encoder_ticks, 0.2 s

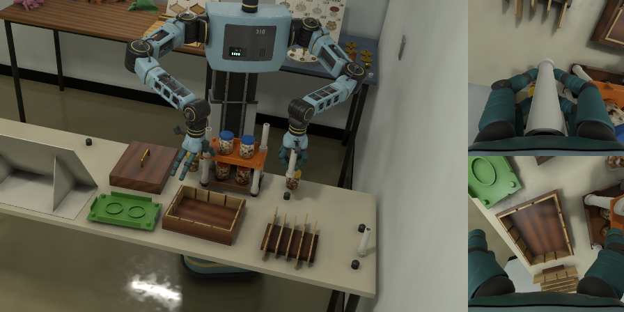R joints 85 45 -101 88 87 -76 -94, 516 -226 185, -1 0 -100, -74 67 1, 112, tips 19 -90 116, 19 90 116, -19 90 116, -19 -90 117. L joints 71 31 -82 86 -106 88 -45, 508 119 187, -1 0 -100, -17 -99 0, 16, tips 18 16 131, 19 -17 131, -19 -6 127, -19 7 127. Torso joints 798. Base. Camera 1979 -381 1247, -81 16 -56, 13 99 9
3017,2561,903,3053,3041,1183,979,112,19,-90,116,19,90,116,-19,90,116,-19,-90,117,2861,2398,1116,3032,846,3044,1537,16,18,16,131,19,-17,131,-19,-6,127,-19,7,127,798,0,0,2048

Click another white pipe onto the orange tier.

2976,2605,892,3013,3022,1234,765,112,19,-89,117,19,90,117,-19,90,117,-19,-90,116,2864,2321,1119,3073,836,3080,1757,2,18,6,127,19,0,125,-19,-1,125,-19,2,125,798,0,0,2048
